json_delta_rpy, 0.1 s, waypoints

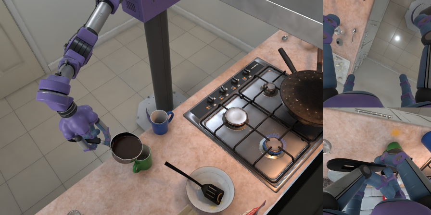R 526 -791 217, 21 10 -97, 60 77 21, 0, tips 0 33 117, 10 -5 173, 0 38 187, -10 -5 173. L 344 358 420, 28 -10 -95, -44 -90 -3, 195, tips 0 110 179, 110 0 179, 0 -110 179, -110 0 179. Camera 1105 -930 1061, -48 39 -79, 70 71 -8

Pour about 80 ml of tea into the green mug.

{"right": {"position": {"x": -0.9, "y": -0.4, "z": 1.6}, "rotation": {"roll": 1.3, "pitch": -0.8, "yaw": 0.0}, "thumb": {"thumb_x": 0.0, "thumb_y": -1.9, "thumb_z": 3.0}, "index": {"index_x": -10.1, "index_y": 5.5, "index_z": -7.0}, "middle": {"middle_x": 0.0, "middle_y": -2.6, "middle_z": -0.6}, "ring": {"ring_x": 8.1, "ring_y": 5.7, "ring_z": -5.4}}, "left": {"position": {"x": -0.1, "y": 0.2, "z": 0.0}}}
